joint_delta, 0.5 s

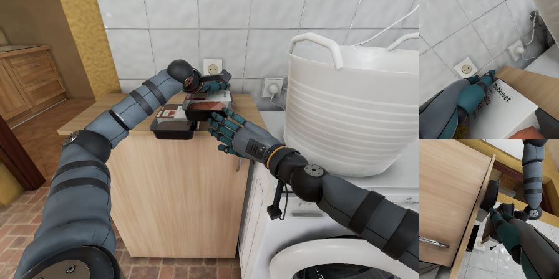R joints 93 -4 -94 79 -4 -11 25, 486 300 38, 80 55 -21, -52 83 21, 30, tips 55 104 74, 27 143 97, 4 154 102, -18 146 95, -40 123 85. L joints 88 76 -62 84 56 -64 39, 545 488 54, 38 9 -92, -80 -47 -38, 0, tips 64 -96 80, 23 -81 105, 5 -85 111, -13 -78 106, -32 -69 91. Torso joints 612. Camera 118 68 300, 58 60 -55, 72 -70 0

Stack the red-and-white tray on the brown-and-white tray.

R506367500476556376468499i500500500m500499501r497493509l500500500 L477632517510610554391500t500500499i501504498m500500500r500500500l501503499 T501
